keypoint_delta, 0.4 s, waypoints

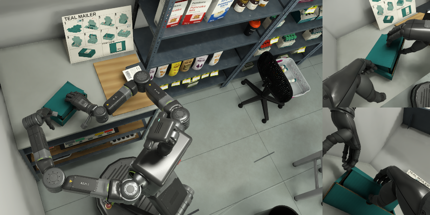R -140 1657 762, -45 84 31, -69 -55 47, 39, tips 16 19 125, 21 73 126, 4 73 126, -12 74 122, -27 76 109. L -226 1669 654, 37 92 -8, 27 -19 -94, 73, tips 15 -3 124, 21 -91 125, 4 -91 126, -13 -91 122, -27 -91 108. Base. Camera 2620, 20 88 42, 98 -22 0

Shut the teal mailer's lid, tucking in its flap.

R504499501537521474484494507t499485499i499522499m501521499r500517500l500516499 L501510500500497498504501489t500500500i500508501r500501500l500499500 B500500500
